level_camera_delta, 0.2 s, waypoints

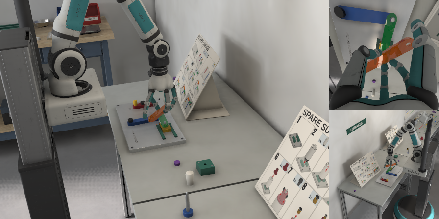R -54 701 1511, 0 100 -1, 87 -1 -50, 26, tips 0 -21 146, 90 -29 145, 12 18 146, -12 17 146, -89 -29 145. Base. Camera 803, -3 42 91, 100 7 0

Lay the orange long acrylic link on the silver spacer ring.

R489500554501472500485t500513494i500500500m496491495r504490495l500500500
